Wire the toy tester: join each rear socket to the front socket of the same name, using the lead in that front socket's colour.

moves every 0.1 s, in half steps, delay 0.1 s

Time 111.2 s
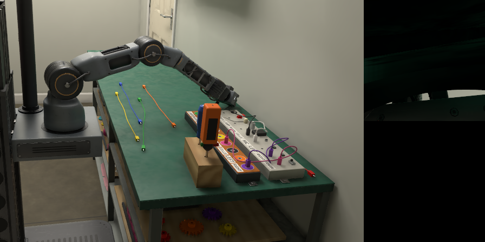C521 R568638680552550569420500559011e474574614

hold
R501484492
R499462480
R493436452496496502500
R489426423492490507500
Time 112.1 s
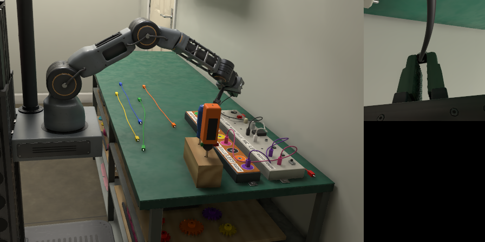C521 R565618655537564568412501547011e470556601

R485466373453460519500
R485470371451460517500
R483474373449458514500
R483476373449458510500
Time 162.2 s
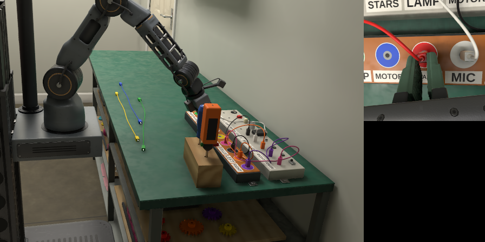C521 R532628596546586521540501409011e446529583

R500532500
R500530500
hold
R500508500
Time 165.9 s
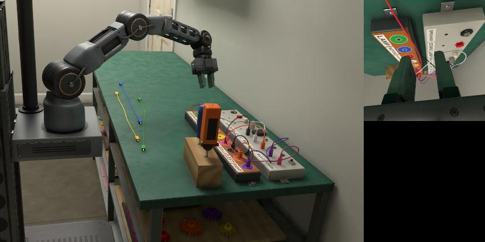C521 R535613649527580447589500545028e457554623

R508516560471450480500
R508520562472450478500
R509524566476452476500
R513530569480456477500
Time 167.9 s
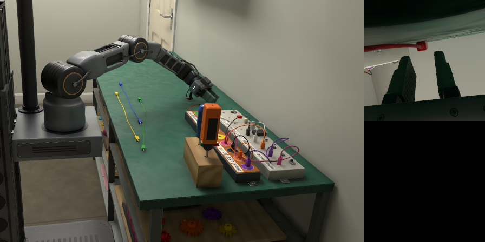C521 R548636671572550452555500583028e458578637

R510518495
R504512498
R500506498
hold
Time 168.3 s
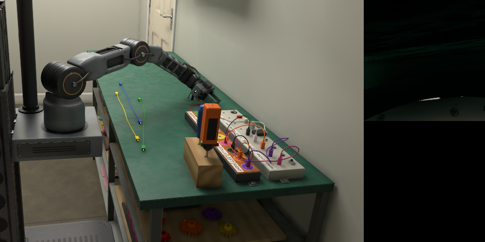C521 R549638670573550452555500584028e459580637

hold
R500504500500500502472
hold
hold
hold
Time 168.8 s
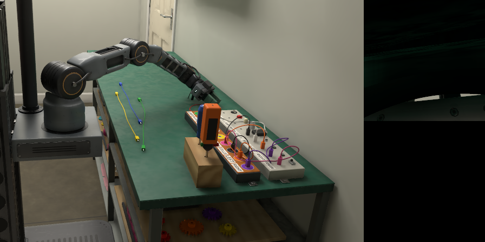C521 R549638670572550453555500584024e459580637

hold
R498504496
hold
hold
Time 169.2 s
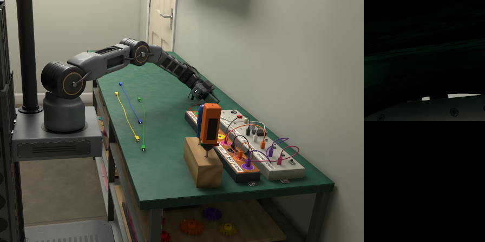C521 R549638670573550453555500584011e459580637

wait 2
R500484496502502500500
R499462492506504498500
R501444484522512496500
R500444474538520495500
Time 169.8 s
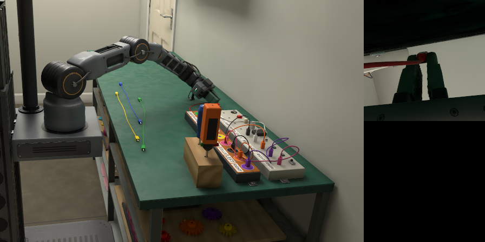C521 R549633669572551453557496582011e458574635

R502454468548526495500
R500468466550532497500
R500478466552536496500
R502480468554536496500
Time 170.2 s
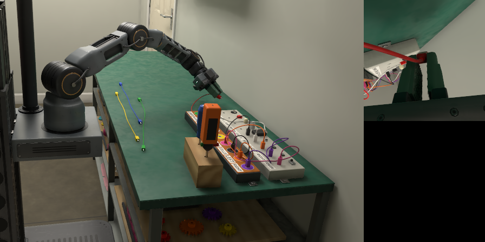C521 R549624663566563459569470566011e458563630

R502482470554536496500
R502482468552540496500
R500482468552540496500
R500482468550540499500
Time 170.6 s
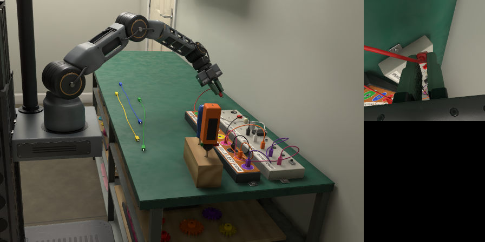C521 R549620656558576469582448526011e458554622

R500480466550540499500
R502480466548540499500
R501480464548542499500
R501480464548542501500
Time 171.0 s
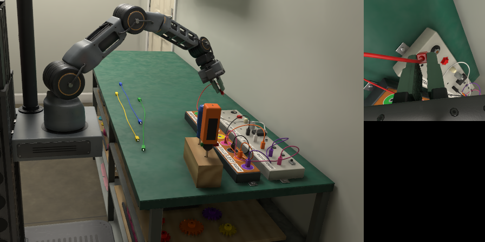C521 R549616648551584485581446475011e456544612

R499480462550542501500
R499478460548540501500
R501478458548540499500
R501482456548540499500
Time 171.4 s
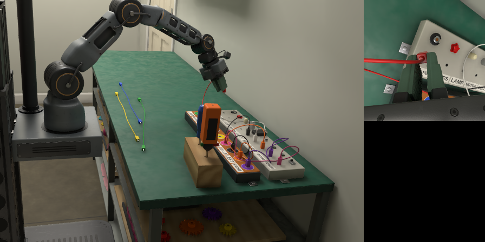C521 R550611640549587502566464434011e453537603

R499498456546542501500
R499520460542540505500
R502554474533534508500
R501574490523524510500
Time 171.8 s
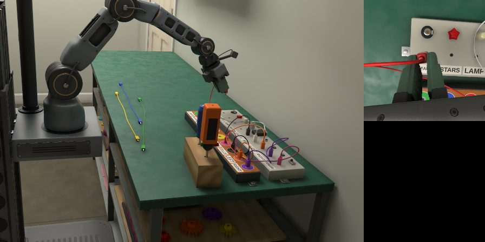C521 R550612631551585516541492409011e452535597

R500570498511512509500
R500546500502504506500
R500520500
hold
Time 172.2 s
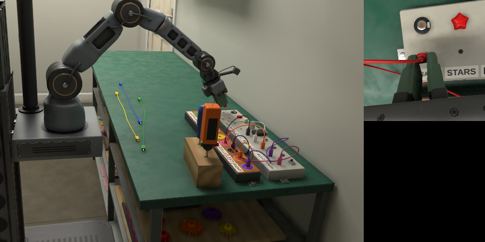C521 R550625630547586518534501406011e457539598

R498500500
hold
R500500500
R500502500500500502500
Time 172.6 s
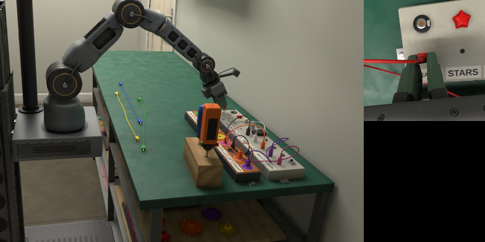C521 R550626630547586517534501406011e457539598

R500508500
R500510500
R498510500
R498510500
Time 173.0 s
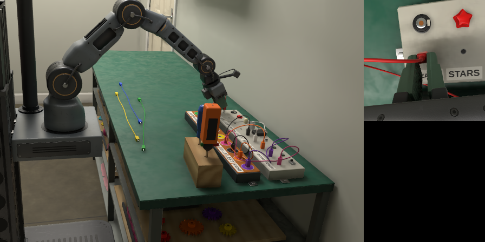C521 R550627630547587518534501406011e458540599

R500512500
R500514500
R500518500
R500524500
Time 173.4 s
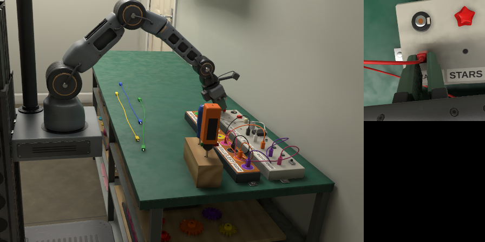C521 R549629630547586518534501406011e458540599

R500530500
R500526500500500502500
R500522500
R500512500
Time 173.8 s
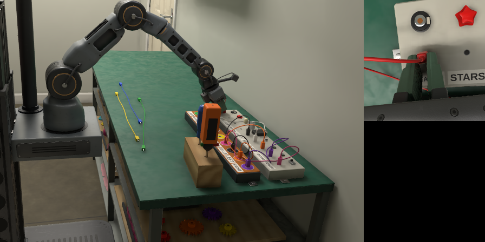C521 R550631630549585518534501406011e459541599

R500502500
R500498500
hold
hold
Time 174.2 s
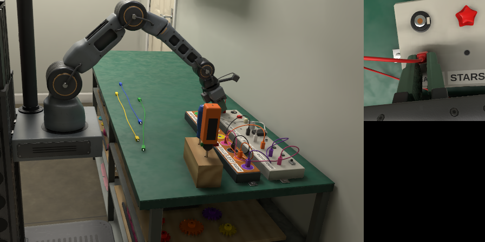C521 R550631630547587518534501406011e459541599

hold
hold
R498496500
hold
hold
R498496500500500500517
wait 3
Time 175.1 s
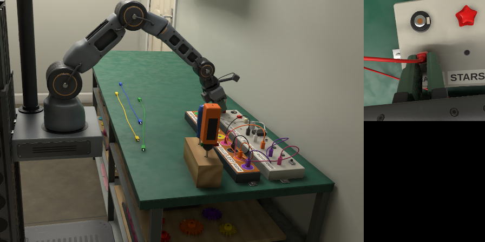C521 R550630630547587518534501406018e459541599

hold
hold
R498492498
R492474495
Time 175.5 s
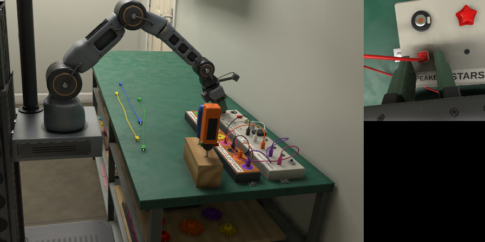C521 R549630630547587518534501406028e458541599

R479446489500498502500
R467418484498494506500
R454410471493488517500
R441426452486478529500
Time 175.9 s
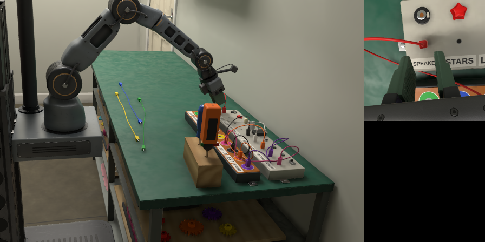C521 R544616628543588518537501407028e449532595

R432450439481470537500
R431476435477466542500
R435496434473464542500
R437506434469464542500
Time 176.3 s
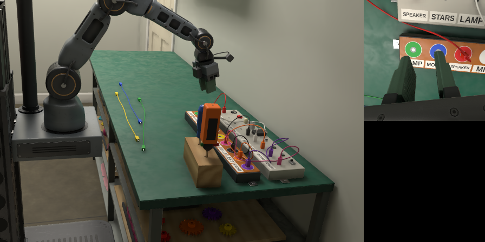C521 R529607614514598510556501417028e445529590

R437508434465464541500
R435510434462464537500
R433514432458462535500
R435516434456462533500
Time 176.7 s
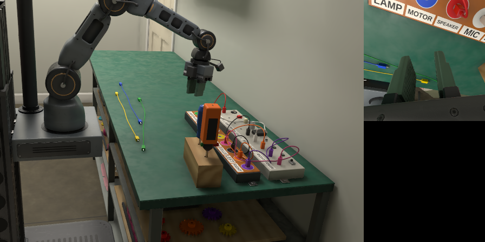C521 R516609600487598484576500436028e445529590

R437516436456464529500
R435518436454462525500
R433520434452462523500
R433522434451462519500
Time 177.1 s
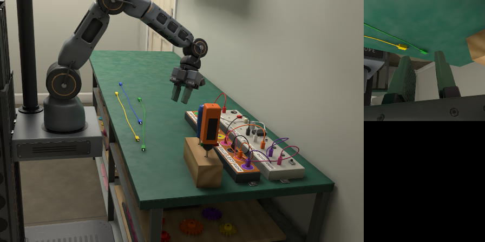C521 R502613586477583449591500459028e442528592

R431526433451464515500
R427532429455466511500
R431542427463472509500
R443550432474480506500
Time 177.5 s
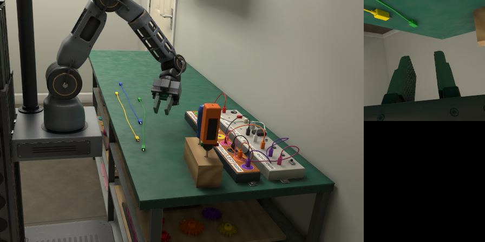C521 R486619571487558420599500484028e440527593

R458550445486490503500
R475544462494496500500
R490528479
R497512492
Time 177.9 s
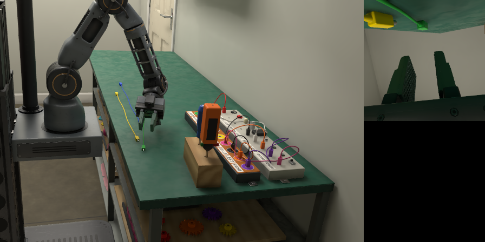C521 R479629561492550414600500490028e445529593

hold
hold
hold
hold
R501508490
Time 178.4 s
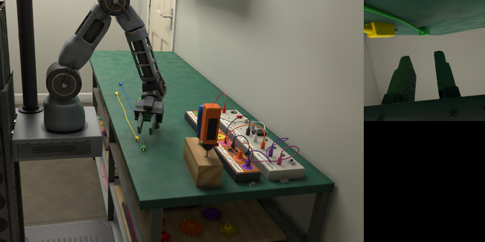C521 R478630560492550414600500490028e445529593

R502518478
R502524472
R500524470
R498524472
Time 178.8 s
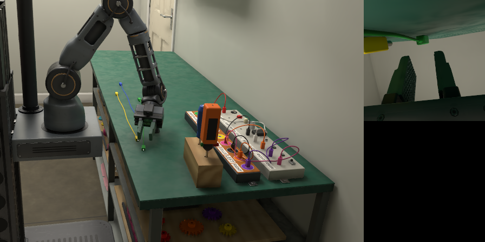C521 R479634554492550414600500490028e449532591

R498520478
R499516488
R500514498
hold
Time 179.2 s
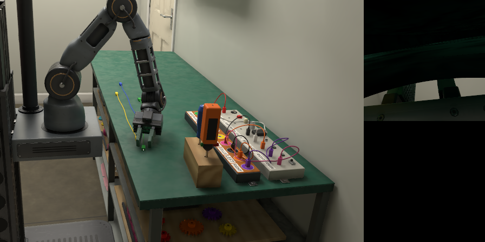C521 R479638551492550414600500490028e453534590

R500502500
R500502500502498502472
hold
R500502500500500500500
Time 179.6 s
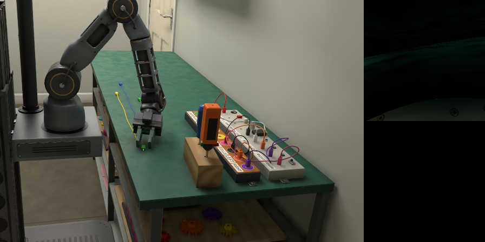C521 R479638551492550414600500491028e453534589

hold
hold
hold
hold
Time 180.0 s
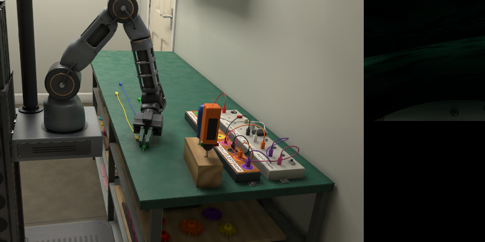C521 R479638551492550413600500491011e453534590

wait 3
R500480504
R505458514504502502500
R525442540512510499500
R545438565520520497500
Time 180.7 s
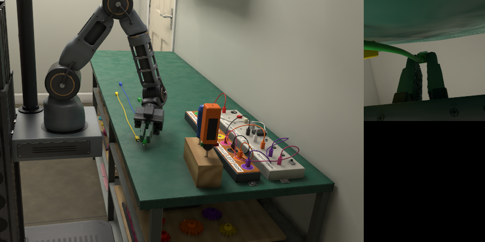C521 R481631556490553416599500488011e446530590

R554450578532532494500
R552464579541540489500
R551474573545542485500
R547478569545544481500
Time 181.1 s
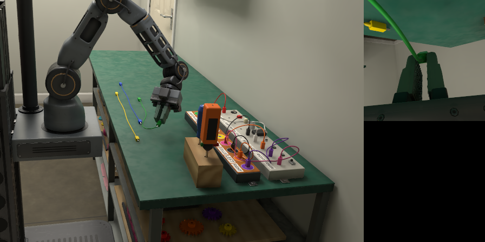C521 R492622572475575439593500462011e443527589

R547478569544546477500
R545478567542546473500
R545478567540546469500
R543478567538546467500
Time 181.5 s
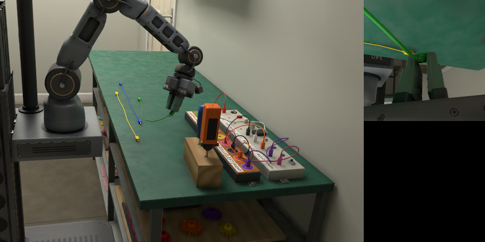C521 R502617587477594474575500434011e441527587

R543478569534546464500
R543480567531546460500
R543480569529546458500
R543480569525544456500
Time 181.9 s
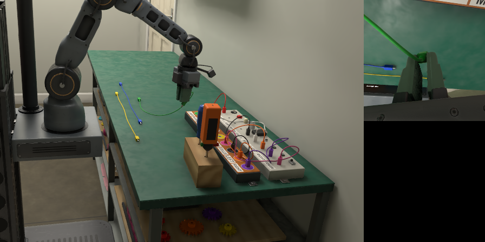C521 R511612602502600501548500412011e436524587

R543480569519544455500
R543486571517544455500
R545500571511540457500
R541522567507534463500
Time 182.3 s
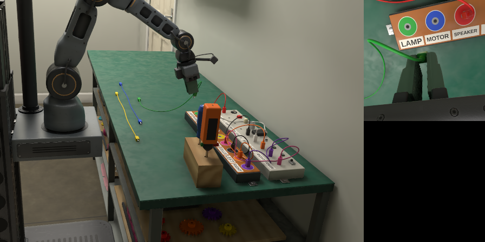C521 R521609617536593506518500402011e432523590

R527554546506524474500
R512578521503514484500
R500572506501506492500
R498550502
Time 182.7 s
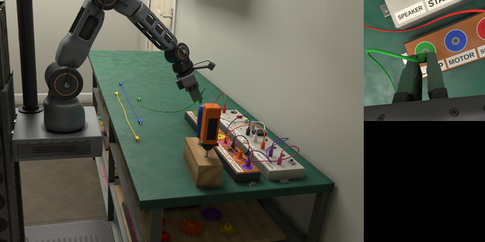C521 R525622624549587504506501400011e438526595

R498524500
hold
hold
R500506498502500500500
R500510498
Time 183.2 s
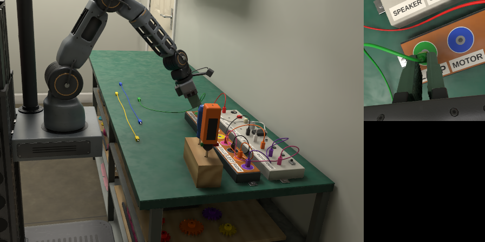C521 R524625624549587504506501400011e440527596

R500510500
R500508500
R500510500
R500512500
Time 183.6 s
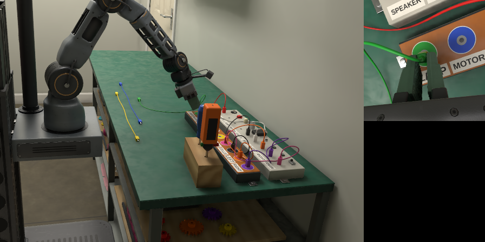C521 R524628624549587505506502400011e441528596

R500514500
R500518500
R500526500
R500532500
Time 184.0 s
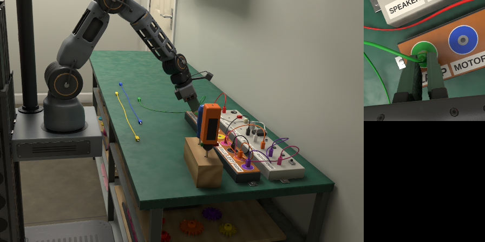C521 R524629624550586505506502400011e442528597

R500532500
R498522498
R500510498
R500500498
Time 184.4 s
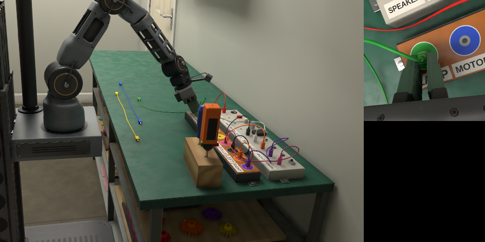C521 R524630624551586505507502400011e443529597

R500498498
hold
hold
R498498498500500500517
